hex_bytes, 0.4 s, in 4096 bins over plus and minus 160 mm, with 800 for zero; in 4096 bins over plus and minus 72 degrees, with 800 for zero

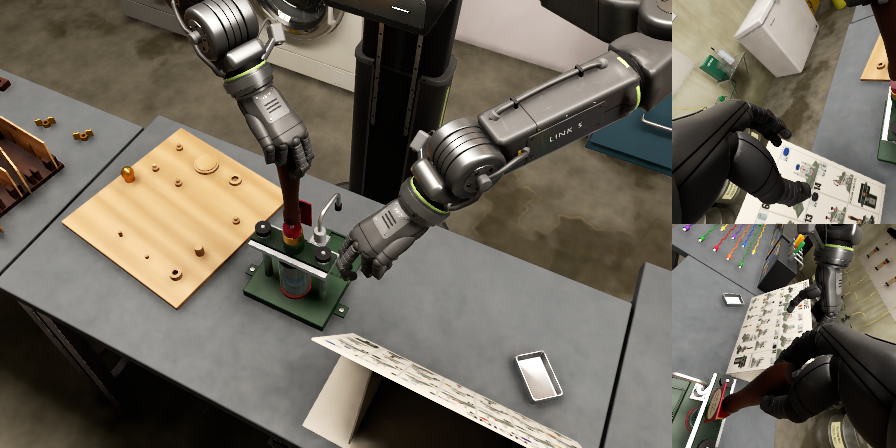R -55 619 561, 0 100 0, 69 0 -73, 29, tips 14 18 105, 20 60 106, 5 59 105, -9 36 47, -18 35 43. L 61 664 424, 0 100 0, 92 0 39, 50, tips 12 -8 104, 20 -70 106, 5 -71 105, -8 -34 56, -18 -33 50. Base. Camera 985, 2 81 59, 100 -2 0

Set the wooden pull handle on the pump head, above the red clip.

7F27F98487FF80D80ED3F800800800800800800800800800800800800800800800800800800800800800628800800800800800800800800800800800800800800800800800800
